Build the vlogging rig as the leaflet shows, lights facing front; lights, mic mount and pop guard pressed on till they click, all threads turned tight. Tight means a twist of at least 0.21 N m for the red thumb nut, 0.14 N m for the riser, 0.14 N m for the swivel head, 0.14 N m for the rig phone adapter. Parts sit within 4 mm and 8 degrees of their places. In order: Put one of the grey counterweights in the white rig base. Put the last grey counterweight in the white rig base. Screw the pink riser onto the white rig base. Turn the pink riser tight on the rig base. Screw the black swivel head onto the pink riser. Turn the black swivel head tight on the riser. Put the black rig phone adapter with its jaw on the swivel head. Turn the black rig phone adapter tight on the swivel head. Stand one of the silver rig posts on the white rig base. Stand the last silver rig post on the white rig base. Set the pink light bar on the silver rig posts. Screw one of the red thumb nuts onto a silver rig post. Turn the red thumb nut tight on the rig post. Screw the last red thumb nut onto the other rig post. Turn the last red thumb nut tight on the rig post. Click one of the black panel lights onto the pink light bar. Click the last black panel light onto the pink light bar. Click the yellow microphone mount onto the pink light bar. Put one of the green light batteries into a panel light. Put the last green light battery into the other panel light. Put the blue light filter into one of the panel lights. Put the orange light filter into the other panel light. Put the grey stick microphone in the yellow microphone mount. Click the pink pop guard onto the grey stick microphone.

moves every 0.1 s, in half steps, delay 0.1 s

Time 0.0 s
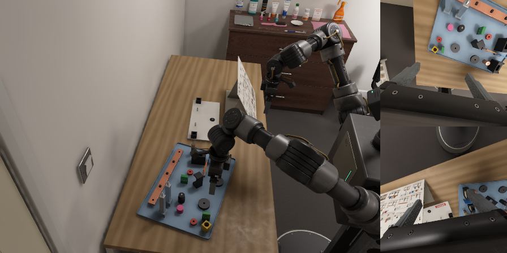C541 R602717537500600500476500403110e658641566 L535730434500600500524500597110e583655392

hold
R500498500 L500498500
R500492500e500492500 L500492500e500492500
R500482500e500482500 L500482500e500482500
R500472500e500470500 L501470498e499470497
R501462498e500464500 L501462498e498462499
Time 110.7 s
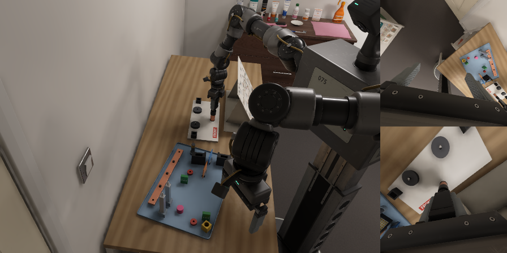C541 R550767597500600500564500577036e570637599 L536658355500600500455500589110e599584354

R498498496500624500500
R498498496498624499500
R498498496499624502500
R498498496500622500500
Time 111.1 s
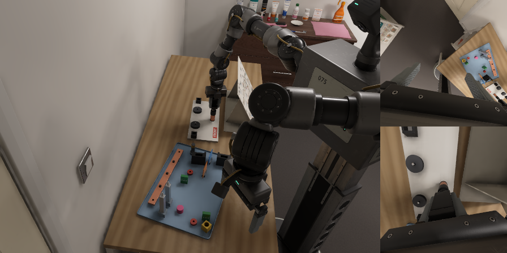C541 R549767597500600500600500504036e569638599 L536658355500600500455500589110e599584354

R497498498500624500500e506504502 Le500500500
R497498498500624500500
R498498499499622502500
R498498499499624502500
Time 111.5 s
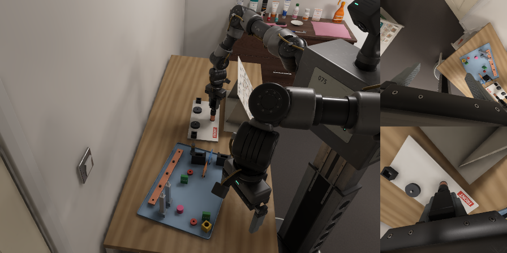C541 R549767597500600500570500429036e570638600 L536658355500600500455500589110e599584354

R498498499500624500500
R498498499498622499500
R500498500500622500500
R500498500500622500500
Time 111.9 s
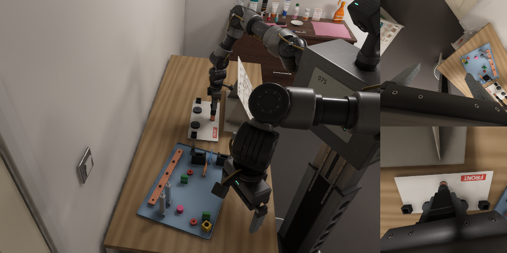C541 R549767598500600500495500400036e570638600 L536658355500600500455500589110e599584354

R500498500500624500500
R500498500500616500500
R500498500500578500500
hold
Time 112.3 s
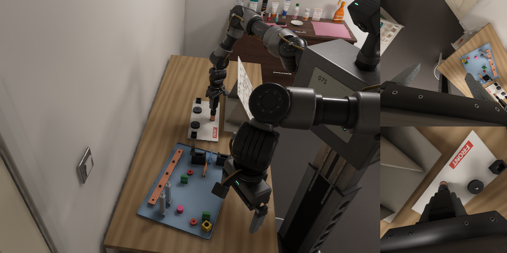C541 R549767598500600500425500433036e570638600 L536658355500600500455500589110e599584354

hold
hold
R499498497500500500527
hold
hold
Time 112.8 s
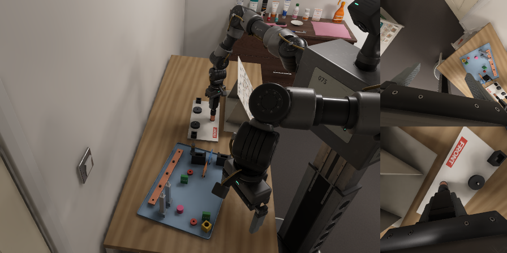C541 R549767598500600500421500439038e570638600 L536658355500600500455500589110e599584354

R502500501
R502500501500492500500
R502500501500456500500
R500500500499416502500
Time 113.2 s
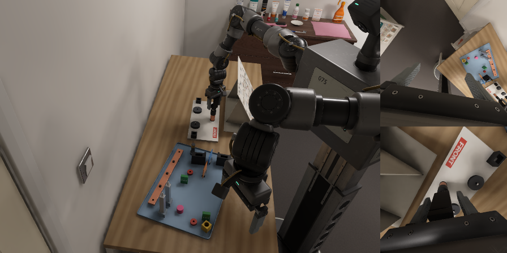C541 R549767598500600500422500438063e570638600 L536658354500600500455500589110e599584354

R501500498499390502500
R501500498500386500500
R502498497500384500500
R501498498500384500500
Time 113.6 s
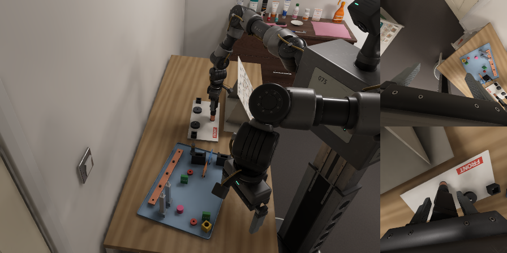C541 R549767598500600500475500403063e570638600 L536658355500600500455500589110e599584354

R503500499500384500500
R503500499500386500500e500500500
R501500498500384500500
R500498500500384500500
